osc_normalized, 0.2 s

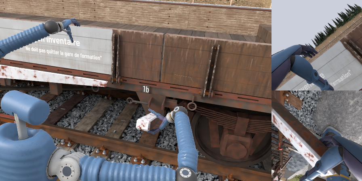R 585 -498 1252, 22 97 -7, -17 -3 -99, 116, tips 15 -27 139, 23 115 140, 4 110 142, -12 106 139. L 783 131 1732, 73 -12 -67, -68 0 -73, 116, tips 15 27 139, 23 -110 143, 6 -111 142, -10 -112 138. Camera -740 -743 2069, 88 23 -41, 27 -96 5

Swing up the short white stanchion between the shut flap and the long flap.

[0.165, 0.003, 0.248, -0.009, 0.053, -0.057, -0.89, 0.000, 0.000, 0.000, 0.001, -0.010, -0.002, 0.007, 0.004, 0.000, 0.003, 0.013, 0.002, 0.000, 0.003, 0.000, 0.000, 0.000, 0.000, -1.00, 0.000, 0.000, 0.000, 0.000, 0.000, 0.000, 0.000, 0.000, 0.000, 0.000, 0.000, 0.000]
